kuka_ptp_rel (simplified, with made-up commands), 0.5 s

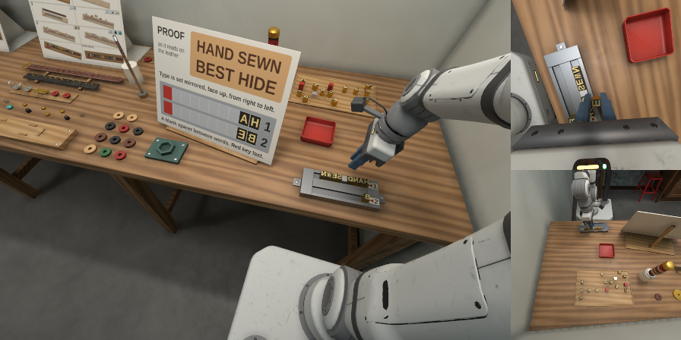R joints 5 -4 132 16 52 -96, 393 21 80, 5 21 -98, 99 -15 1, 17. Torso joints 362. Base. Camera -8 170 541, 54 16 -83, 29 -96 0

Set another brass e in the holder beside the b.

PTP_REL {A1 5.89, A2 -6.17, A3 7.55, A4 -0.47, A5 1.97, A6 -15.40}
GRIP(10.2)
